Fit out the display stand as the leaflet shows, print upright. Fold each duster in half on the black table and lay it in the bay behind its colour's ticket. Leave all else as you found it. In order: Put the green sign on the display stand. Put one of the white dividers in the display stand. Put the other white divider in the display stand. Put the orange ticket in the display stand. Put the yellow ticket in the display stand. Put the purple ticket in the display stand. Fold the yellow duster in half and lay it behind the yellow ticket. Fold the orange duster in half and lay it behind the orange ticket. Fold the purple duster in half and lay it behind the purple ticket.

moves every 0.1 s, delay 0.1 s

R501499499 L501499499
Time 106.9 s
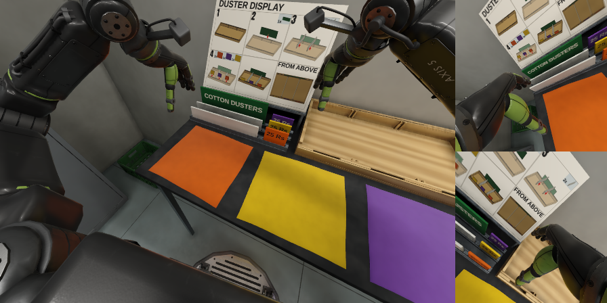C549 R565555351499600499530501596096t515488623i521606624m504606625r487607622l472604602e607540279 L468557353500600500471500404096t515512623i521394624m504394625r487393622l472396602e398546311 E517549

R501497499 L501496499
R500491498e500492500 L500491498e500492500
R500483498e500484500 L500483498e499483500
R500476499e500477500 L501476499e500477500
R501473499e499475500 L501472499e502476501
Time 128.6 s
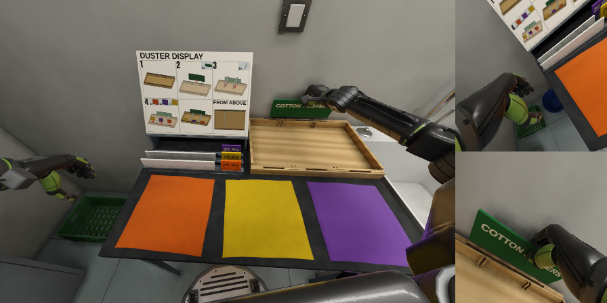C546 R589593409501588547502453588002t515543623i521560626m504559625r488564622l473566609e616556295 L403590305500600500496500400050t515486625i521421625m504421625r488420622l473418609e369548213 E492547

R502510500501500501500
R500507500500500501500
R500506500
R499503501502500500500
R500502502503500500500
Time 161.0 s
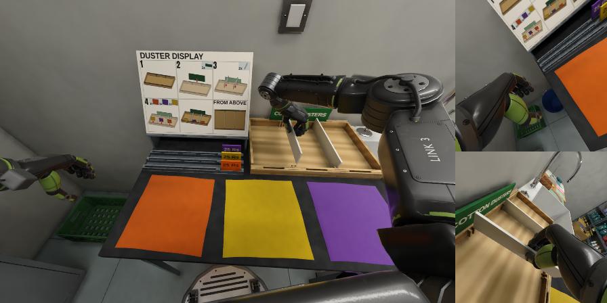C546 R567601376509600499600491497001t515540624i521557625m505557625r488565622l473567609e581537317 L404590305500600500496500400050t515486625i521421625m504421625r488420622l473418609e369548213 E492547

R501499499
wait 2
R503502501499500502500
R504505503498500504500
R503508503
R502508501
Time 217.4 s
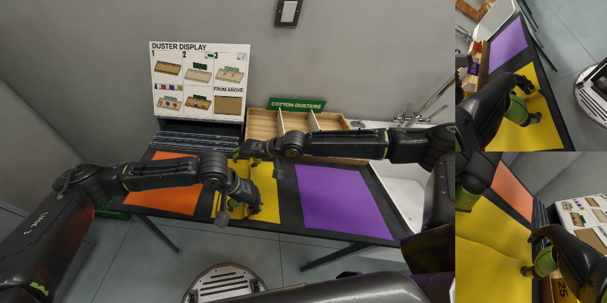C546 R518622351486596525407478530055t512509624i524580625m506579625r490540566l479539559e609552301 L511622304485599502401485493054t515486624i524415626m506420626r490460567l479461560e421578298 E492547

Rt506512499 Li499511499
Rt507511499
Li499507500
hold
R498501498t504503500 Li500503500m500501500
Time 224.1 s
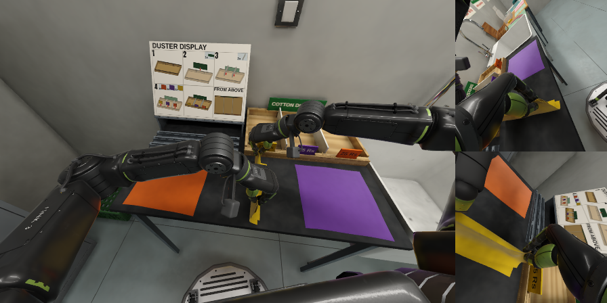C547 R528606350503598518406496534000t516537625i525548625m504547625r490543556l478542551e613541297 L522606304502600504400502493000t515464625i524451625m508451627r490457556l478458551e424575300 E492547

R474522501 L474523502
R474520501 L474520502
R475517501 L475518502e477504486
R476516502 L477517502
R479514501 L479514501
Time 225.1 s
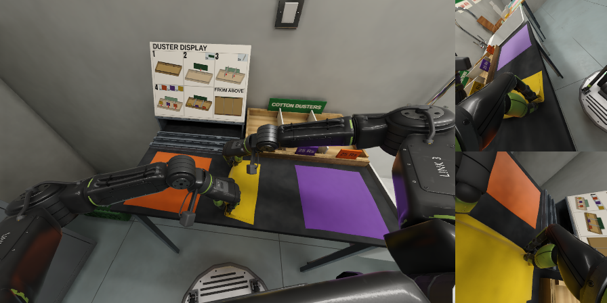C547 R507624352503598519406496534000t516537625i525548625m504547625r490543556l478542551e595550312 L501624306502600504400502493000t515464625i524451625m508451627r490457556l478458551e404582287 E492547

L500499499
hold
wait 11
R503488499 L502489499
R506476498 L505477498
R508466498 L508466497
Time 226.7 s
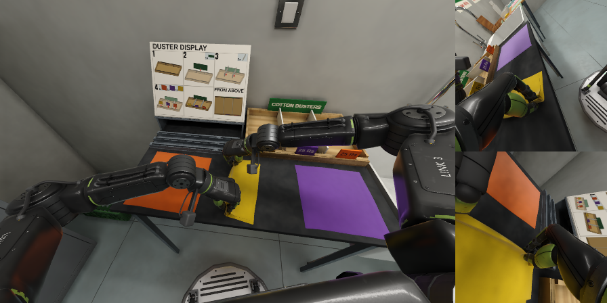C547 R508622352503598519406496534000t516537625i525548625m504547625r490543556l478542551e596549311 L501622306501600503400502493000t515464625i524451625m508451627r490457556l478458551e404582287 E492547

R510460498 L510460498
R510454498 L511454498
R510451498 L510451498
R510448498e510478487 L510449497
R510448497e509479487 L510449497
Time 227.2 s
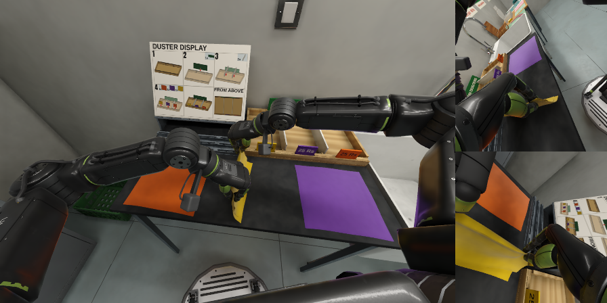C547 R513601351502598519406495534000t516537625i525548625m504547625r490543556l478542551e602539306 L506600305502600504400502493000t515464625i524451625m508451627r490457556l478458551e410571295 E492547

R509450497e507483489 L509450497
R509453498e505485491 L509453498
R507463499e503488493 L507464498
R504474499 L504475499
R501487498 L501486499
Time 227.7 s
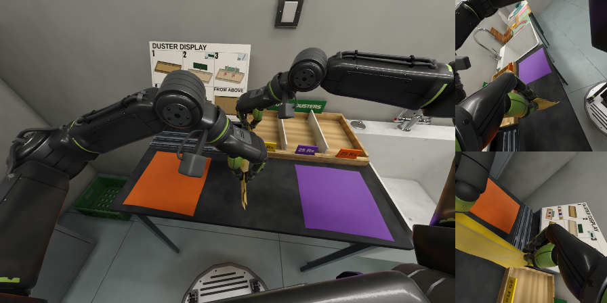C546 R518575351502598519406495534000t516537625i525548625m504547625r490543556l478542551e606529300 L512575305502600504400502493000t515464625i524451625m508451627r490457556l478458551e417555301 E492547

R500495499
hold
R499499499
hold
hold
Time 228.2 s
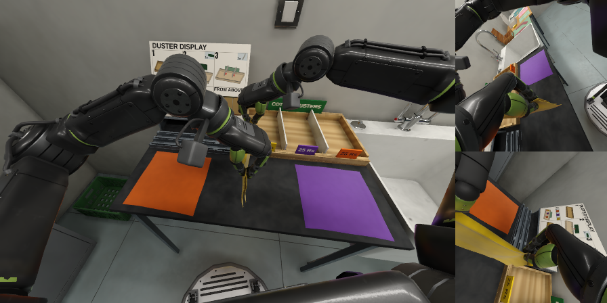C547 R519572351502598519406496534000t516537625i525548625m504547625r490543556l478542551e607528299 L512571305502600504400502493000t515464625i524451625m508451627r490457556l478458551e419553302 E492547

hold
hold
R499499498
hold
hold
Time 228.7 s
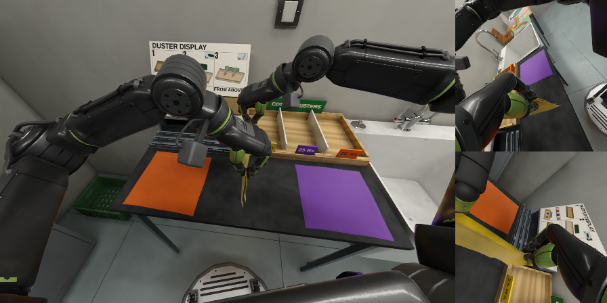C547 R518572350502598519406496534000t516537625i525548625m504547625r490543556l478542551e607528299 L512572305502600504400502493000t515464625i524451625m508451627r490457556l478458551e419553302 E492547

R499499499
hold
hold
hold
hold
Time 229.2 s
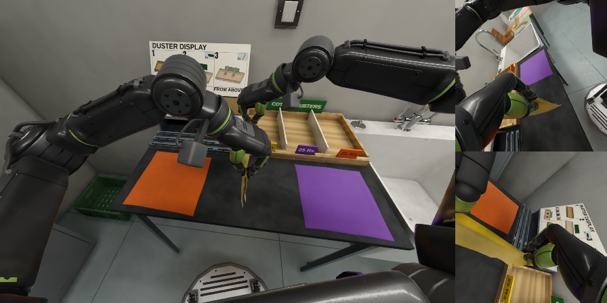C547 R518572350502598519406496534000t516537625i525548625m504547625r490543556l478542551e606528299 L512572305502600504400502493000t515464625i524451625m508451627r490457556l478458551e419553302 E492547

hold
hold
hold
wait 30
B502498500
B508490500
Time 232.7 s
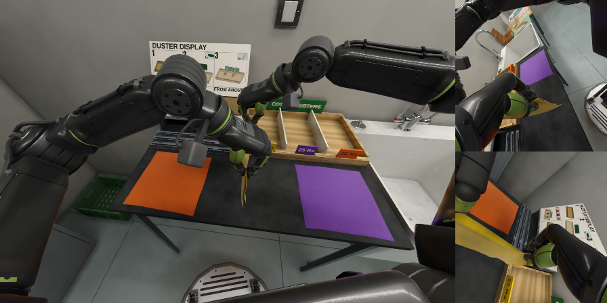C547 R518572350502598519406496534000t516537625i525548625m504547625r490543556l478542551e607528299 L512572305502600504400502493000t515464625i524451625m508451627r490457556l478458551e419553302 E492547

B518479500
B527468501
B533460501
B535457501
B533460500
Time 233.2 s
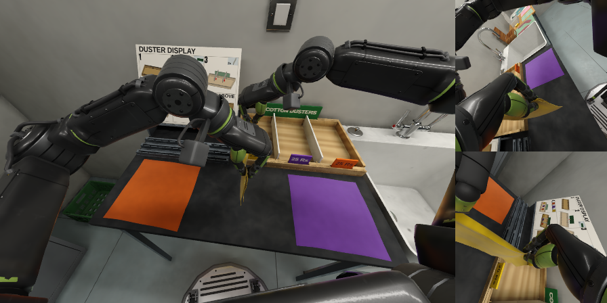C546 R519572351502598519406496534000t516537625i525548625m504547625r490543556l478542551e605528297 L513572305502600504400502493000t515464625i524451625m508451627r490457556l478458551e417553300 E492547

B527467500
B519478500
B508491501
hold
hold
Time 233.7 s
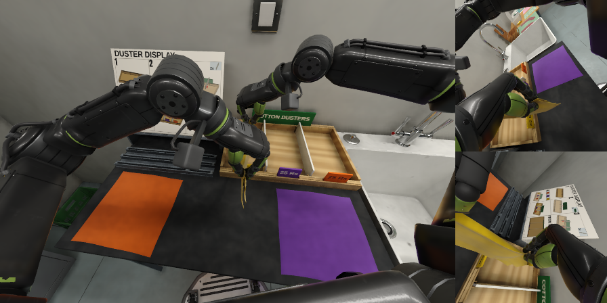C547 R517572349502598518406495534000t516537625i525548625m504547625r490543556l478542551e605527297 L511572303502600503400502493000t515464625i524451625m508451627r490457556l478458551e416553300 E492547

hold
hold
hold
hold
hold
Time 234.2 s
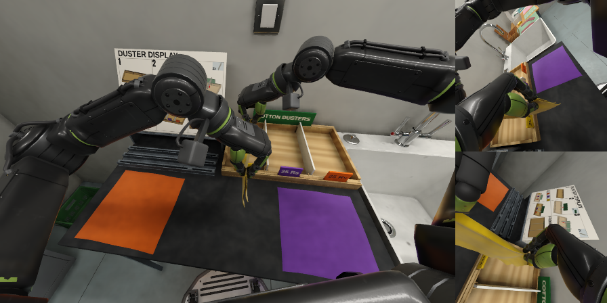C547 R518572351502598519406495534000t516537625i525548625m504547625r490543556l478542551e606528299 L512572305502600503400502493000t515464625i524451625m508451627r490457556l478458551e418553301 E492547

hold
hold
hold
hold
hold
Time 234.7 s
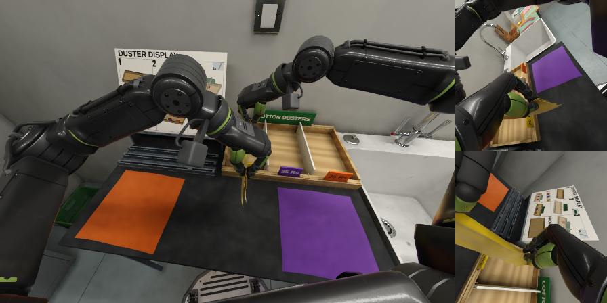C546 R518572350502598519406496534000t516537625i525548625m504547625r490543556l478542551e607528299 L512571305502600504400502493000t515464625i524451625m508451627r490457556l478458551e419553302 E492547

hold
hold
hold
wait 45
R503499510 L503499510
R508499523 L508499523
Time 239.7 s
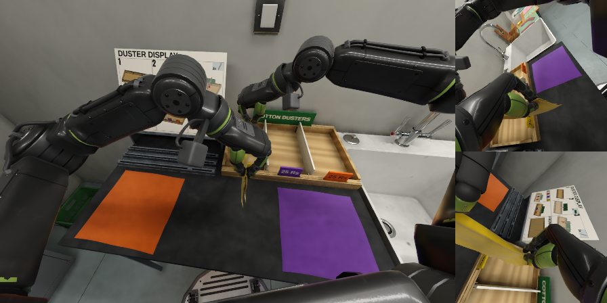C547 R518572350502598519406496534000t516537625i525548625m504547625r490543556l478542551e606528299 L512572305502600504400502493000t515464625i524451625m508451627r490457556l478458551e419553302 E492547

R512500533 L512500534
R514500538500501500500 L514500539500501500500
R515499540 L515499541
R515498540e487503511 L515499540
R514499539 L514499540
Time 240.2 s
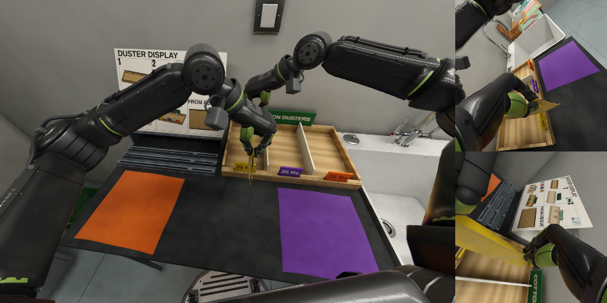C547 R525572368502598518406495535000t516537625i525548625m504547625r490543556l478542551e603532303 L519572323502600503400502494000t515464625i524451625m508451627r490457556l478458551e428553304 E492547

R514498539501501499500 L514498540
R515499540 L514498541501501500500
R514500538 L514500539
R513504530 L513504531
R512509521 L511508521
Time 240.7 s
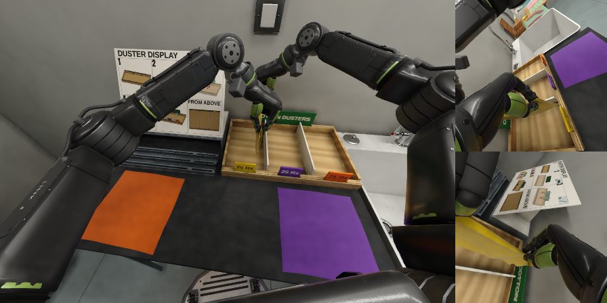C547 R533572390502598518406496535000t516537625i525548625m504547625r490543556l478542551e592535311 L527572345501600502400501495000t515464625i524451625m508451627r490457556l478458551e444550307 E492547

R510514510e493505505 L510513510e508482499
R510518503e502508501 L510518503e504482498
R511517499501501500500 L509517500e505493499
R511517497 L511517497e507500499
R510515498 L509515498e507498499
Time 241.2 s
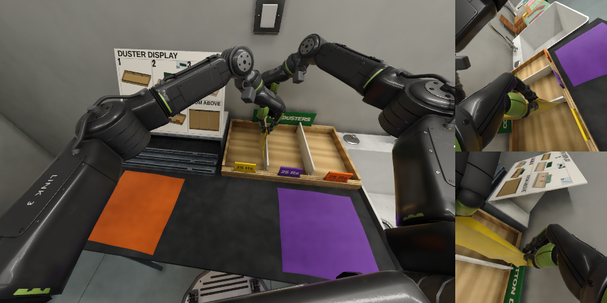C547 R540581397503598519407496536000t516537625i525548625m504547625r490543556l478542551e591539313 L533580352502600503400502495000t515464625i524451625m508451627r490457556l478458551e451545306 E492547

R506515498 L506514498e506501500
R500515498 L500515498e502505501
R495516499 L495516499e496508500
R491518499 L490518500
R488518499 L488518500
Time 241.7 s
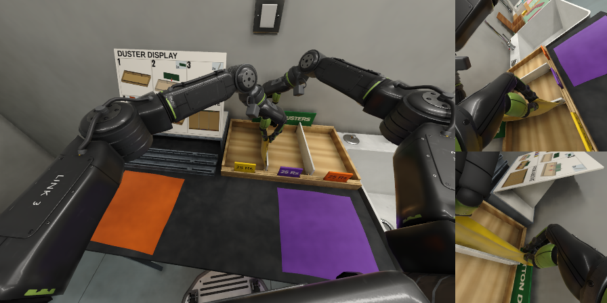C547 R542590397503598519407495536000t516537625i525548625m504547625r490543556l478542551e592543312 L535589352502600503400502495000t515464625i524451625m508451627r490457556l478458551e451546306 E492547

R485518500 L486519500
R483519501 L483520500
R480520501 L480520501
R478521501 L478521502
R477522501 L476522502
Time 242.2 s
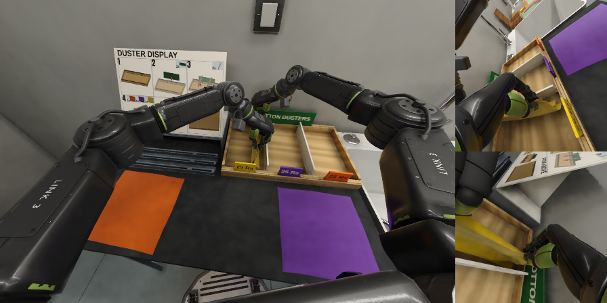C547 R534601397503598519407496536000t516537625i525548625m504547625r490543556l478542551e588549315 L527600353502600503400502495000t515464625i524451625m508451627r490457556l478458551e444553306 E492547

R476522502e479510509 L476522502
R477519502 L477520502
R479517501 L479518501
R481515500 L481516501
R482514500 L483514501
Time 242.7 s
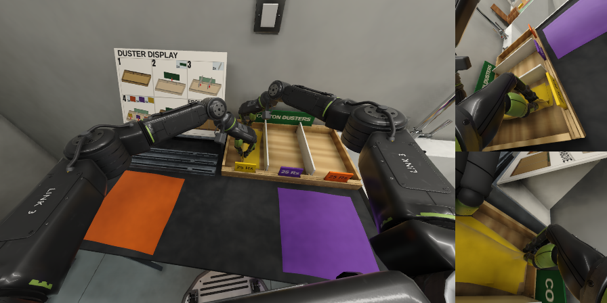C547 R523613399503598519407496536000t516537625i525548625m504547625r490543556l478542551e579554318 L516613354502600503400502495000t515464625i524451625m508451627r490457556l478458551e435560305 E492547

R484512501 L483512501
R485511500 L485510500
R491506499 L491506500
L497501499
hold
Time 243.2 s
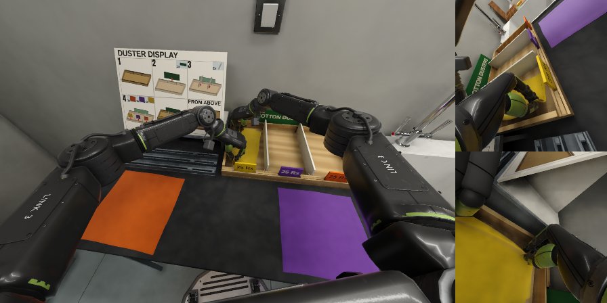C547 R515620400503598519407496536000t516537625i525548625m504547625r490543556l478542551e572558320 L508619355502600503400502495000t515464625i524451625m508451627r490457556l478458551e430565303 E492547

hold
hold
hold
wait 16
Rt501517493i497494497m501494496r500500501l500500501 Lt501483494i498506497m497507495r500501501l500500501
Rt500506497i499504500m502505499r500499502 Lt501494497i500496500m499497498r500501502
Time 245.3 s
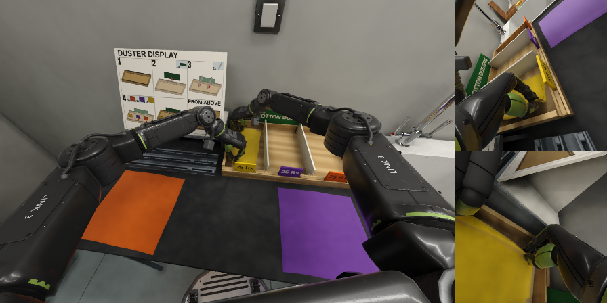C547 R515620400503598519407496536000t516537625i525548625m504547625r490543556l478542551e572558320 L508619355502600503400502495000t515464625i524451625m508451627r490457556l478458551e430565303 E492547

Rt499495499i500513501m502515500r500498506l501497505 Lt500505499i500488500m499488499r500503506l501503505
Rt499493499i500516501m501516500l501498505 Lt500508500i501483501m500486500r500502506l501502505
Rt499491501i499512499m501513501l500499503 Lt500510501i500487500m499488500
Rt500495500i499507499r500500502l500500502 Lt500505500i500495500m499495500r500500502l500500502
Rm500508501r500500502l500500502 Lr500500502l500500502
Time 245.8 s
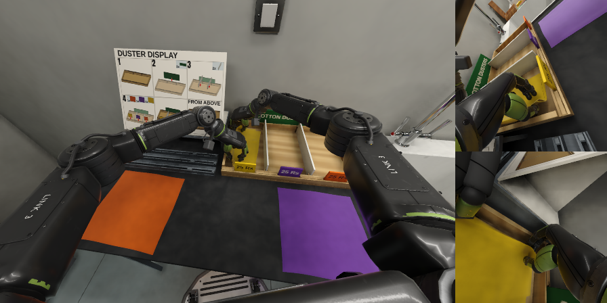C547 R515620400503598519407496536016t515530624i524563625m506560624r490541562l478540556e572558320 L508619355501600503400502495020t515470624i524434626m506436625r490460563l479460556e430565304 E492547

Ri500501500m500508502 Li500501500r500500502
Rm500509502r500500502l500500502 L499499499i500501500r500500502l500500502
R496498499r500500502 L500498499r500500502
R497498499m500509502l501500501
R497498498m500509502 L500498499
R497497498m500509502 L500497498
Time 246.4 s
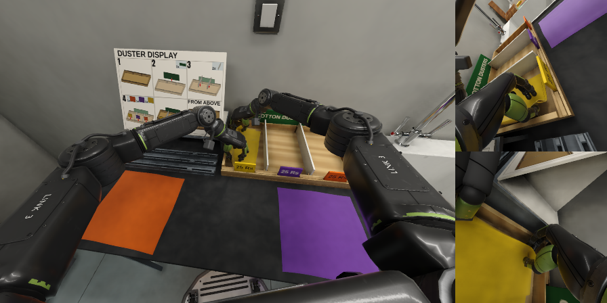C547 R516620400503598519407495536019t515529624i524564625m506562624r490541565l478539559e572558320 L508619355502600503400502495020t515471624i524436625m506435625r490460566l478461559e430565304 E492547

R497495498m501509502 L500495498
R497488498m501509502 L500489498
R498480498m501507502 L500481499
R498473498m500505502 L500474499
R500468497m500496500e501481501 L500470498
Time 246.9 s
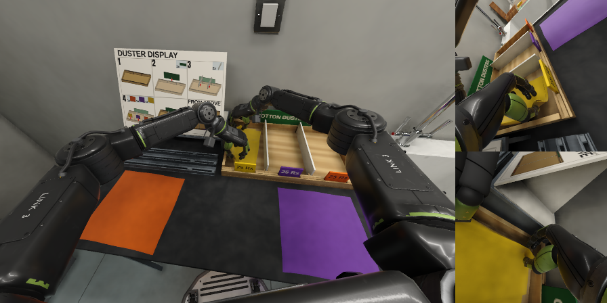C547 R516615400503598519407495536023t515529624i524564625m507571626r490541566l479540559e574556320 L509615355502600503400502495020t515471624i524436625m506435625r490460566l478460559e430562304 E492547

R502461496m500493499 L497463497
R504456493 L494457497
R511462482 L483463494e486481498
R519472470 L472474489e474485494
R525482461 L464483486e466494489
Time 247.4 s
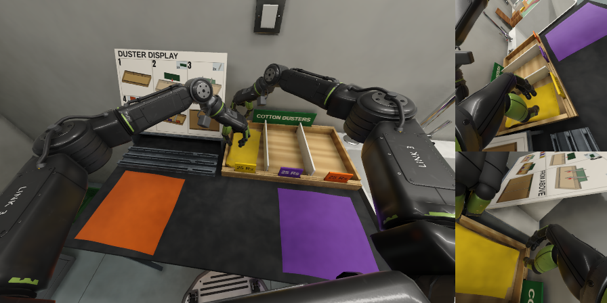C547 R518596396503598519407496536021t515529624i524564625m507565626r490541566l479540559e581545317 L506596354502600503400502495020t515471624i524436625m506435625r490460566l478460559e426553304 E492547

R525488455e545486475 L462488484e465497486
R521493450e542488472 L465494484
R515495448 L472495484
R508496446 L481496483
R503497444 L487497482
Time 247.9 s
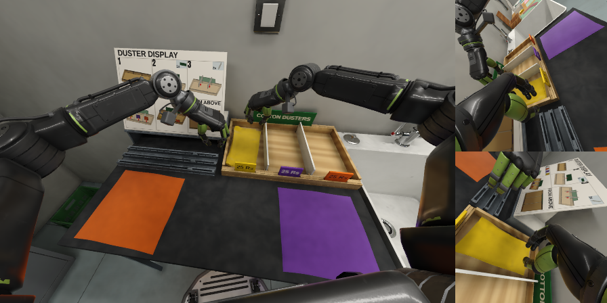C547 R530590373503598520407495536021t515529624i524564625m507565626r490541566l479540559e605537303 L488590346502600504400502495020t515471624i524436625m506435625r490460566l478460559e408550297 E492547

R500498444e523496476 L489498483
R499498445e520497477 L490498483
R499498454e514499482 L492498486
R499499465 L493498489
R499499480 L496498494
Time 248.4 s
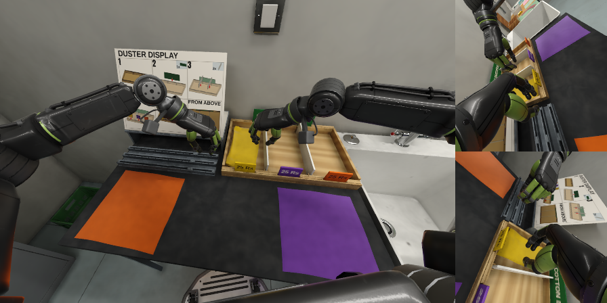C546 R531589345503598520407495536021t515529624i524564625m507565626r490541566l479540559e617536290 L483589338502600504400502495020t515471624i524436625m506435625r490460566l478460559e400550292 E492547

hold
hold
hold
hold
B498504500
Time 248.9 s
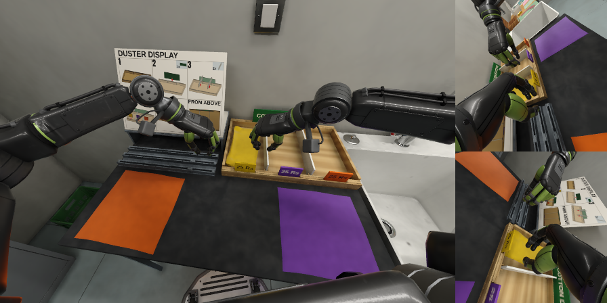C547 R531589340503598519407496536021t515529624i524564625m507565626r490541566l479540559e619537288 L482589336502600503400502495020t515471624i524436625m506435625r490460566l478460559e399550291 E492547

B492514500
B484526499
B478537499
B473546499
B470551499
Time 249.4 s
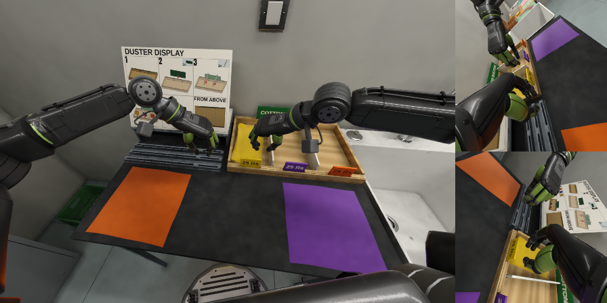C547 R530589339503598519407496536021t515529624i524564625m507565626r490541566l479540559e617536287 L481589335501600503400501495020t515471624i524436625m506435625r490460566l478460559e396550289 E492547

B470552499
B471549499
B474543499
B480534499
B487523500
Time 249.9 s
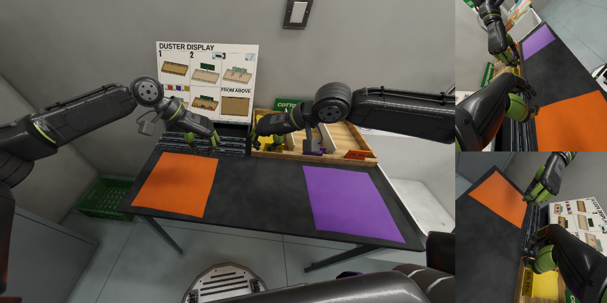C546 R532589340503598519407496536021t515529624i524564625m507565626r490541566l479540559e620537289 L482589337502600503400502495020t515471624i524436625m506435625r490460566l478460559e400550292 E492547

B494511500
hold
hold
hold
hold
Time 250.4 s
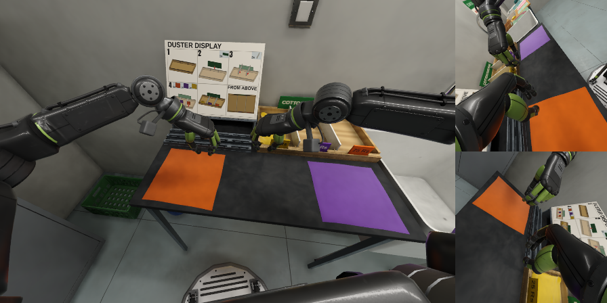C547 R532589340503598519407496536021t515529624i524564625m507565626r490541566l479540559e619537288 L482589337502600503400502495020t515471624i524436625m506435625r490460566l478460559e399550291 E492547

hold
hold
hold
hold
L500499499
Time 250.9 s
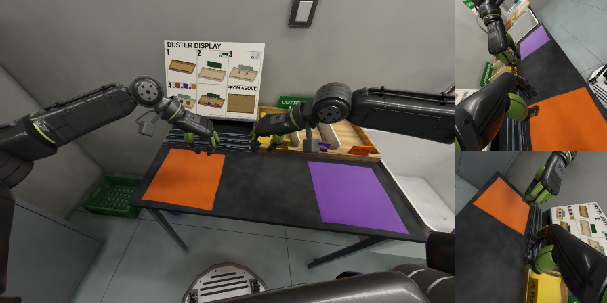C546 R531589340503598519407496536021t515529624i524564625m507565626r490541566l479540559e619537289 L482589337502600503400502495020t515471624i524436625m506435625r490460566l478460559e399550291 E492547

R499499499t500496500i500505500m500504499 L499499499t500504500i500496500m500496500
R490501497499500499500t500485500i500515500m500515499 L492501500501500500500t500515500i500485500m500485500
R479504497498500499500 L482504502502499501500
R467508497496499499500 L470508504504499502500
R457510496494499498500t500497500 L462511506505499503500
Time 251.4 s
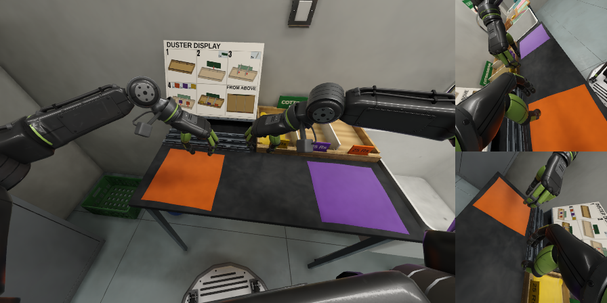C546 R527590340504598517407497536044t515517624i524577625m507577625r490541566l479540559e616536292 L478590337501600505400501495044t515482624i524424626m506423625r490460566l478460559e397551289 E492547

R452511495494499497500e457489536 L458512507505499503500
R450512494494499498500e453491534 L456512507505498504500
R452513494494500498500e454496530 L458513507505498504500
R455515494494500498500e455501526 L461515506505499503500
R464521495496499499500e463507520 L469522505504499503500
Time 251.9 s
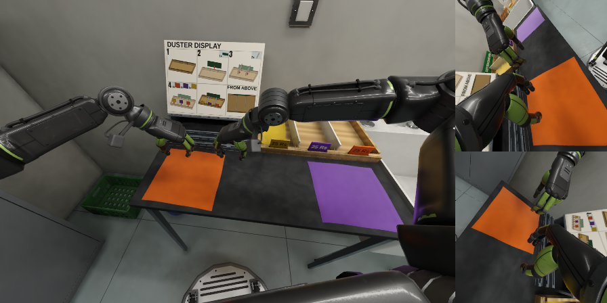C547 R503597337508600505406506535050t515514624i524579625m507580625r490541566l479540559e594531310 L457597341494599514400496492050t515486624i524421625m506420625r490460566l478460559e387554280 E492547

R475527497497499500500e471512515 L479527503
R487527498 L489526501501499501500
R496522499 L496521500
R501513499 L500513499
hold
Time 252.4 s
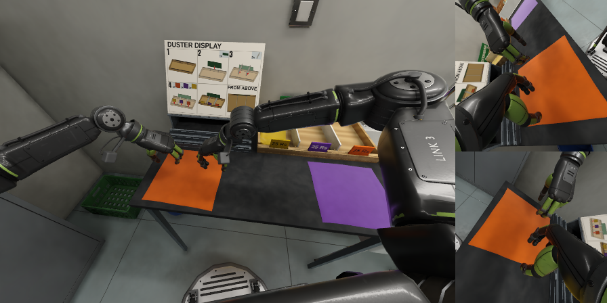C547 R491610336510600500406509533050t515514624i524579625m507580625r490541566l479540559e581537317 L446610343492598517401493490050t515486624i524421625m506420625r490460566l478460559e384559274 E492547

hold
R501499499
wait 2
L502499499
R503499500 L503499500
hold
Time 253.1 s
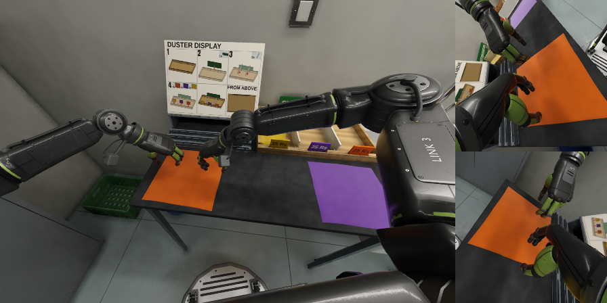C547 R491612336509600500406509533050t515514624i524579625m507580625r490541566l479540559e581538317 L446612343492598517401493490050t515486624i524421625m506420625r490460566l478460559e384560274 E492547

L501498499
hold
hold
R501508497 L501507498
R503516496 L501515497e501503501
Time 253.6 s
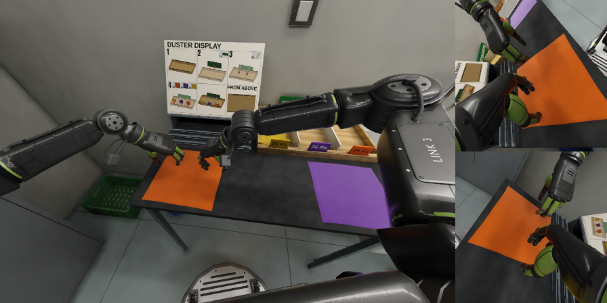C547 R491612336509600500406509533050t515514624i524579625m507580625r490541566l479540559e581538317 L446611343492598517401493490050t515486624i524421625m506420625r490460566l478460559e384560275 E492547

R504521495 L501519496500501500500
R503520496500501500500 L501518497
R502515497 L501515497
R501510498 L501510498
R501507499 L501507499
